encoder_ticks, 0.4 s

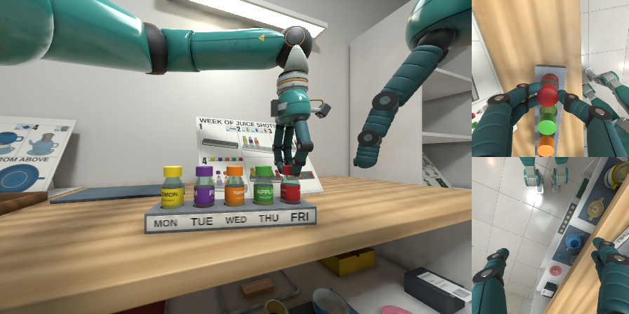R joints 126 42 -67 111 108 -96 10, 371 14 129, 0 0 -100, 0 100 0, 126, tips 0 -75 146, 12 74 147, -12 74 147. L joints -42 141 82 105 -68 84 -71, 462 214 105, 3 2 -100, -60 -80 -3, 22, tips 0 17 145, 12 -21 146, -12 -22 146. Torso joints 388. Base. Head 46 0. Camera 158 64 125, 70 72 0, 72 -70 0
3487,2524,1286,3314,3281,956,2158,126,0,-75,146,12,74,147,-12,74,147,1567,3647,2976,3241,1269,3007,1239,22,0,17,145,12,-21,146,-12,-22,146,388,0,0,2048,2569,2048

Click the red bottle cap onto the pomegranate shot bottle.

3487,2524,1287,3314,3281,956,2158,126,0,-75,146,12,74,147,-12,74,147,1577,3646,2976,3234,1279,3019,1234,7,0,-13,128,12,4,135,-12,5,135,388,0,0,2048,2568,2049
